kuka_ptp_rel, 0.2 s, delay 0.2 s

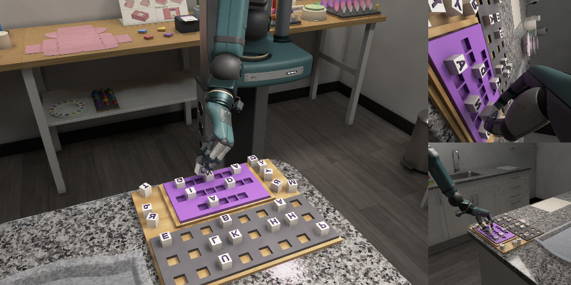R joints 33 26 130 -28 -50, 490 -298 66, 8 -60 -80, 100 8 4, 7, tips 15 31 124, 16 61 126, 6 44 68. Torso joints 682. Base. Camera 1143 -484 561, -80 26 -54, 31 95 0

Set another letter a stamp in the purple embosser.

PTP_REL {A1 -0.07, A2 0.94, A3 -0.10, A4 -0.80, A5 0.04}
GRIP(0.0)
